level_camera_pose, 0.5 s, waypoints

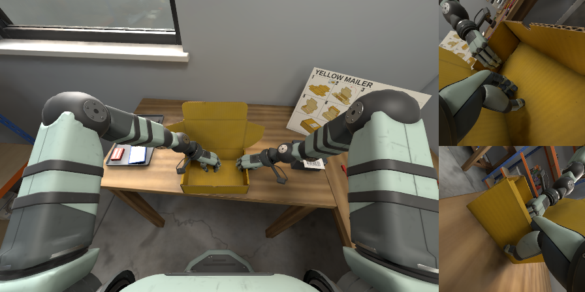R 104 600 347, -16 97 20, -99 -17 2, 5, tips 7 30 103, 17 47 103, 4 48 103, -11 50 101. L -38 607 352, 1 100 2, -100 1 -4, 20, tips 15 -24 105, 18 -59 106, 3 -56 105, -10 -57 102. Base. Head 0 52. Camera 623, 0 78 62, 100 0 0
R526650337484597520401483502005t500500500i500500500m500500500r500500500 L491652338501600502400501496020t500500500i500500500m500500500r500500500 B500500500 E500500

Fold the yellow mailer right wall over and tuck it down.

R526651336482596520402481501000t507523491i501492497m500497499r500499499 L490655338501600501400501496026t497507500i499503500m500501500
